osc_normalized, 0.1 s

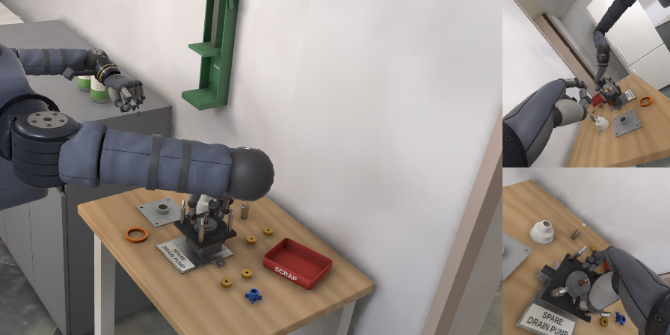R 498 -134 96, 0 0 -100, 100 -5 0, 57, tips 15 12 124, 24 83 125, 6 86 125, -10 40 65, -21 39 59. L 501 222 200, 3 -64 -77, -3 77 -64, 0, tips 32 -78 95, 29 -109 121, 6 -40 64, -10 -38 59, -22 -37 55. Camera -302 -1082 958, 61 62 -50, 76 -64 12

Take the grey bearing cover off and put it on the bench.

[0.000, 0.000, -0.028, 0.000, 0.000, 0.000, -0.30, 0.000, 0.000, 0.000, 0.000, 0.000, 0.000, 0.000, 0.000, 0.000, 0.000, 0.000, 0.000, -0.001, -0.004, 0.007, 0.000, 0.000, 0.000, 0.000, 0.000, 0.000, 1.00, 0.000, 0.000, 0.000, 0.000, 0.000, 0.000, 0.000, 0.000, 0.000, 0.000, 0.000, 0.000, 0.000, 0.000, 0.000]
